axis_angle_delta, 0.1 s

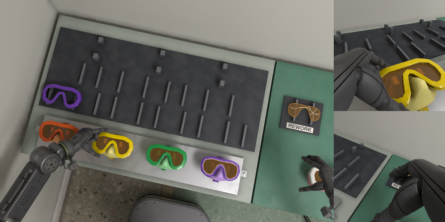R 483 -318 191, -1 46 -89, 100 3 0, 81, tips 12 -9 104, 18 87 105, 3 88 106, -10 88 102, -23 85 88. L 447 328 69, -5 -64 -76, -100 6 1, 57, tips 13 8 104, 13 -87 105, 5 -37 61, -8 -35 53, -18 -33 47. Base. Camera 446 114 1146, 14 2 -99, 21 -98 1

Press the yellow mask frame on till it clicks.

right position: 0.0 0.0 0.0; thumb: 0.0 0.0 0.0; index: 0.0 -0.1 0.0; middle: 0.0 0.0 0.0; ring: 0.0 0.0 0.0; little: 0.0 0.2 -0.1
left position: 0.0 0.0 0.2; gripper: 5.7; thumb: 0.0 -0.1 0.0; index: 0.0 0.0 0.0; middle: 0.0 0.0 0.1; ring: 0.0 0.0 0.2; little: 0.1 0.0 0.1
base: 0.0 0.0 0.0
